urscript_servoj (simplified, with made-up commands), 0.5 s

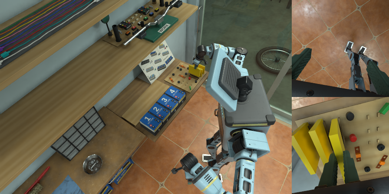R joints 114 118 -100 122 81 -91 37, 213 -585 159, 15 -9 -99, 55 83 1, 12. L joints 115 81 -94 126 100 -99 -126, 312 381 229, 0 0 -100, 15 -99 0, 104. Torso joints 520. Base. Camera 357 728 1474, 17 -59 -79, -98 -10 -14
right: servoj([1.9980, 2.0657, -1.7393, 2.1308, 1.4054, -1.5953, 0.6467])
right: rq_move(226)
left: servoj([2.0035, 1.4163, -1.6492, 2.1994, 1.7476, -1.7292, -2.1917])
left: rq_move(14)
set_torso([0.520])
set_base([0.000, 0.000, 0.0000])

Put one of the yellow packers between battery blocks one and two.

right: servoj([2.0106, 2.0290, -1.7074, 2.1511, 1.4307, -1.6397, 0.6983])
right: rq_move(254)
left: servoj([2.0041, 1.4166, -1.6485, 2.1982, 1.7477, -1.7294, -2.1932])
set_base([0.000, 0.000, -0.0002])
